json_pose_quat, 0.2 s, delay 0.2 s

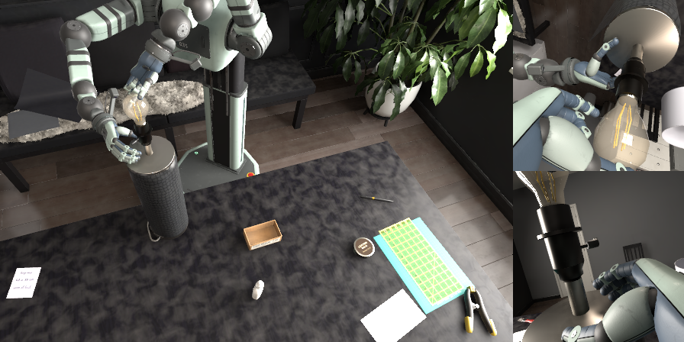R 601 115 432, -25 91 -33, 89 35 28, 56, tips 17 6 105, 18 74 106, 3 75 105, -9 77 102. L 586 129 599, 96 14 -25, 10 66 74, 48, tips 12 2 105, 12 -80 105, 5 -37 62, -8 -34 55. Camera 1054 625 1200, -56 -20 -81, -42 90 7
{"right": {"position": [0.601, 0.115, 0.432], "rotation": [0.401, -0.392, -0.716, -0.415], "gripper": 0.056, "thumb": [0.017, 0.006, 0.105], "index": [0.018, 0.074, 0.106], "middle": [0.003, 0.075, 0.105], "ring": [-0.009, 0.077, 0.102]}, "left": {"position": [0.586, 0.129, 0.599], "rotation": [0.533, 0.283, 0.740, 0.298], "gripper": 0.048, "thumb": [0.012, 0.002, 0.105], "index": [0.012, -0.080, 0.105], "middle": [0.005, -0.037, 0.062], "ring": [-0.008, -0.034, 0.055]}}

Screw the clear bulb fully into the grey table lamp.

{"right": {"position": [0.601, 0.116, 0.429], "rotation": [0.401, -0.395, -0.717, -0.411], "gripper": 0.057, "thumb": [0.013, 0.005, 0.104], "index": [0.018, 0.074, 0.105], "middle": [0.004, 0.075, 0.105], "ring": [-0.010, 0.076, 0.102]}, "left": {"position": [0.586, 0.131, 0.598], "rotation": [0.532, 0.284, 0.740, 0.298], "gripper": 0.046, "index": [0.012, -0.078, 0.105]}}
